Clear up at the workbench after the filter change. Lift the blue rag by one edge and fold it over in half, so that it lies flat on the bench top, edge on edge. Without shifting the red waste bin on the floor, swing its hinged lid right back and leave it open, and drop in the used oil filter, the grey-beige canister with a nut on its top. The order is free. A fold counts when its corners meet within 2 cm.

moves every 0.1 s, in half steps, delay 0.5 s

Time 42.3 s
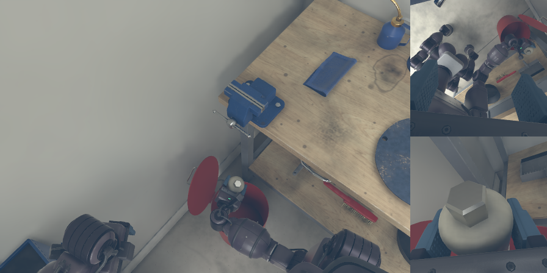C562 R494868383538525589584530455067e548842293 L433709285500600499513501599094e400701215

R511576487464510497500
R509574491466510497500
R508580495476506500500
R508586499488504501500
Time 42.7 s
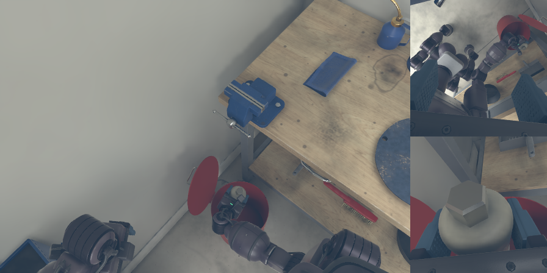C562 R496890378542551576583514445067e545842292 L434709285500600499513501599094e400701215

R510584499
R506566503500500500500
R502538500
hold
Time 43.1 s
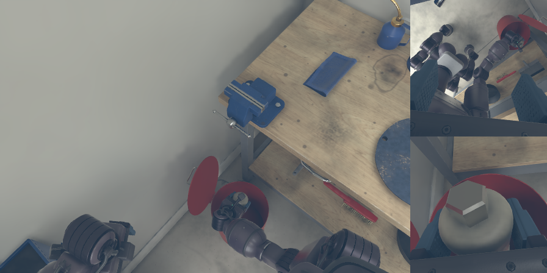C562 R498904377546563562580501440067e539840297 L433709285500600499513501599094e400701215

hold
R500496498
R502500500500500500527
R500500500
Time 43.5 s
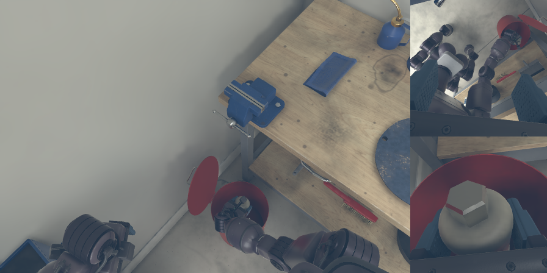C562 R499919377547564561579500439067e534837306 L433709285500600499513501599094e400701215

hold
hold
hold
hold
